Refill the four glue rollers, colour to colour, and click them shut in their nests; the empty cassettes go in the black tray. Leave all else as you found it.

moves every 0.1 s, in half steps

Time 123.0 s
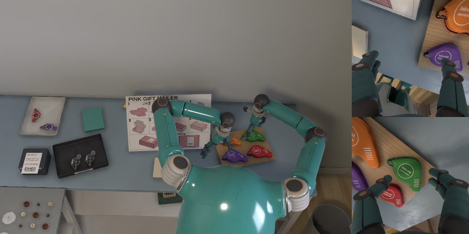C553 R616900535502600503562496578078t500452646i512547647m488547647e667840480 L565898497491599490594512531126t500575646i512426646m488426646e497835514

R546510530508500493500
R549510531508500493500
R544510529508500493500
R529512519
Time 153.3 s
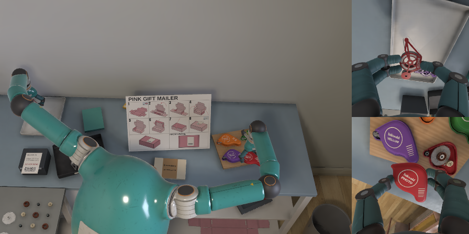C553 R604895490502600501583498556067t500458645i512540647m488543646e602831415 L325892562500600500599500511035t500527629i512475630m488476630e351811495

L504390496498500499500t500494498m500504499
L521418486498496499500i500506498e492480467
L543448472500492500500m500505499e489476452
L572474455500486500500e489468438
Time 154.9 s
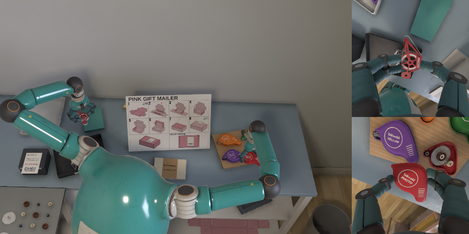C553 R604895490502600501583498556067t500458645i512540647m488543646e602831415 L403872528500600500583500555034t500527630i512475631m488476631e351796477

L619500473498480499500
L614500474498480499500
L609500474500482500500
L612500474500482500500e568602642
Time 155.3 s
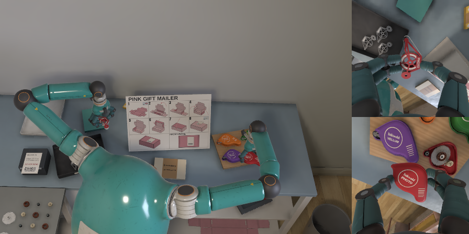C553 R604895490502600501583498556067t500458645i512540647m488543646e602831415 L429872522499600500575500566034t500527630i512475631m488476631e357811503

L618500474500480500500e599590637
L621498474500480500500
L622500472500480500500
L623500470500480500500
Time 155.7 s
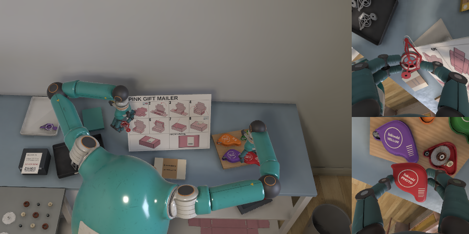C553 R604895490502600501583498556067t500458645i512540647m488543646e602831415 L452872517500600500566500575034t500527630i512475631m488476631e384827530

L620500471498480499500
L620500471498480499500e637492531
L620500471500480500500e631478516
L620500471501480498500e628486504
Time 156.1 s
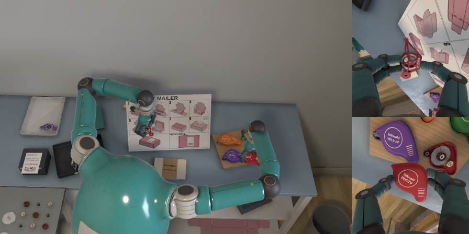C553 R604895490502600501583498556067t500458645i512540647m488543646e602831415 L479872510499600500553501585034t500527630i512475631m488476631e415828538

L620500471501480498500
L621500474501482498500
L619500473501482498500
L620500471501480498500
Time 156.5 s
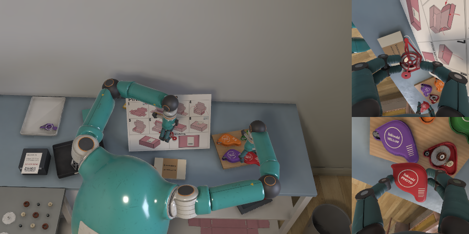C553 R604895490502600501583498556067t500458645i512540647m488543646e602831415 L505872504499600500540500592034t500527630i512475631m488476631e443827534

L620500471499480497500
L620500471499482497500
L621498474501482498500
L621498474501480498500
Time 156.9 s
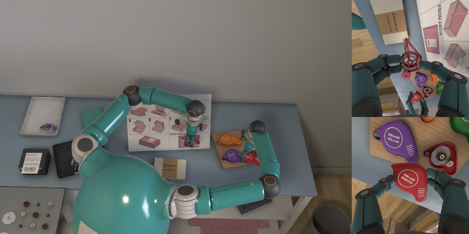C553 R604895490502600501583498556067t500458645i512540647m488543646e602831415 L532872498499600500526500597034t500527630i512475631m488476631e467825522

L617500472499480497500
L598514478500484496500
L575530484502490496500
L546560494501494498500
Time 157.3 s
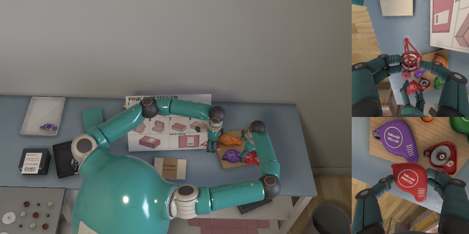C553 R604895490502600501583498556067t500458645i512540647m488543646e602831415 L557876491499600500512500599034t500527630i512475631m488476631e484825504

L521590499
L505604503
L501598503499500497500
L500574500
